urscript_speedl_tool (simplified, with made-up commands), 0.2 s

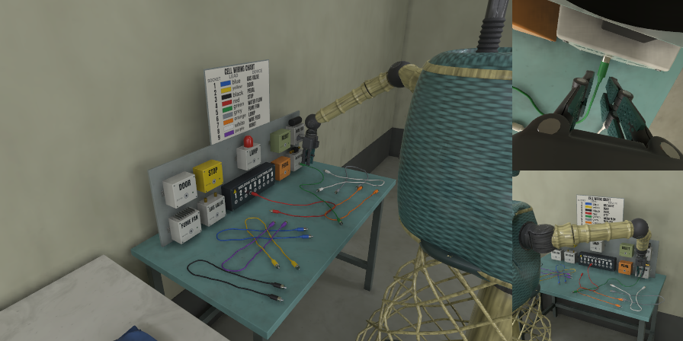R 268 700 1733, -9 99 7, 62 0 79, 23. Base. Camera 775, -1 40 92, 100 3 0

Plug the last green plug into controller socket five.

speedl(in_tool([-0.113, -0.081, -0.104, 0.00, 0.00, 0.00]), a=5)
rq_move(194)
set_base([0.000, 0.000, 0.00])
